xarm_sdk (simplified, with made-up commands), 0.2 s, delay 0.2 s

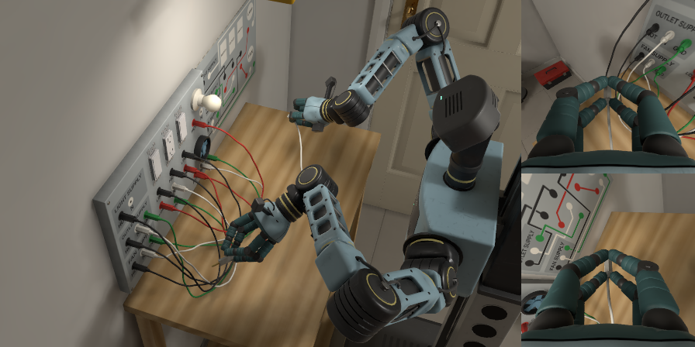R 474 -200 175, 69 -41 -60, -72 -41 -55, 0, tips 19 -5 131, 19 7 131, -19 10 132, -19 -9 131. L 464 299 201, 61 58 -53, 71 -70 6, 0, tips 19 6 131, 19 -7 130, -19 -10 131, -19 9 131. Base. Camera 171 964 1169, 23 -66 -71, -94 -34 0
right.set_servo_cartesian([474.4, -200.4, 175.1, -137.4, -35.7, -88.4])
right.set_gripper_position(0)
right.move_thumb(18.6, -5.3, 131.1)
right.move_index(18.6, 6.7, 131.3)
right.move_middle(-18.6, 9.8, 131.7)
right.move_ring(-18.6, -8.8, 131.4)
left.set_servo_cartesian([464.0, 299.1, 201.1, 173.9, -57.8, 50.8])
left.set_gripper_position(0)
left.move_thumb(18.6, 6.0, 130.6)
left.move_index(18.6, -6.7, 130.4)
left.move_middle(-18.6, -9.6, 130.9)
left.move_ring(-18.6, 8.9, 131.5)
base.move(0.0, 0.0, 0.0)

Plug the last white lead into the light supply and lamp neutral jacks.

right.set_servo_cartesian([526.1, -148.9, 212.9, -122.3, -25.8, -80.9])
right.move_thumb(18.6, -1.2, 129.7)
right.move_index(18.6, -1.2, 128.0)
right.move_middle(-18.6, 0.5, 127.9)
right.move_ring(-18.6, -1.0, 128.4)
left.set_servo_cartesian([518.6, 306.4, 245.8, 167.6, -59.4, 37.6])
left.move_thumb(18.6, 3.0, 129.4)
left.move_index(18.6, -2.0, 128.5)
left.move_middle(-18.6, -2.9, 128.4)
left.move_ring(-18.6, 1.1, 128.5)
base.move(0.1, 0.0, 0.0)
